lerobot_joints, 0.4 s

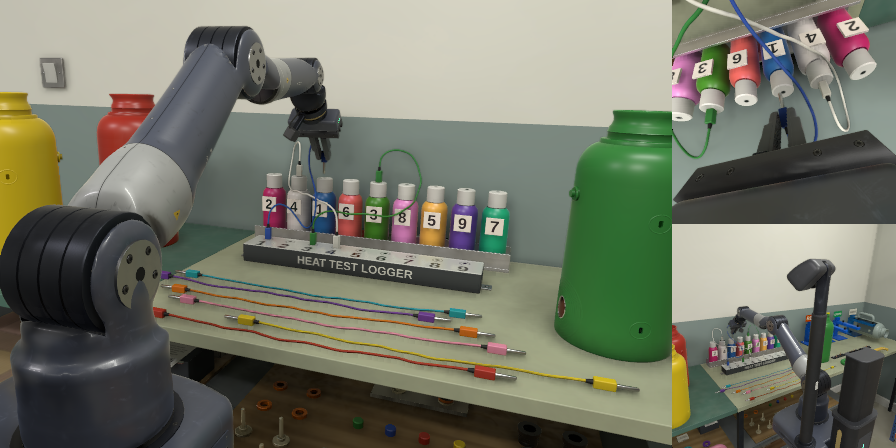R joints -4 60 25 -1 55 0, 840 50 235, 63 3 -77, -6 100 -1, 12. Torso joints 432. Base. Camera -302 -375 375, 92 31 -25, 33 -94 2
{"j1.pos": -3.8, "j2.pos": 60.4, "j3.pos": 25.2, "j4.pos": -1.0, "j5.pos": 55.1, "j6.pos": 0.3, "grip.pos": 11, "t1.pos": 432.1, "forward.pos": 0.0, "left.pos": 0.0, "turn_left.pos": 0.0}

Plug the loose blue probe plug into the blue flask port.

{"j1.pos": -4.0, "j2.pos": 63.4, "j3.pos": 20.8, "j4.pos": -0.5, "j5.pos": 54.2, "j6.pos": 0.9, "grip.pos": 0, "t1.pos": 432.1, "forward.pos": 0.0, "left.pos": -0.1, "turn_left.pos": 0.0}
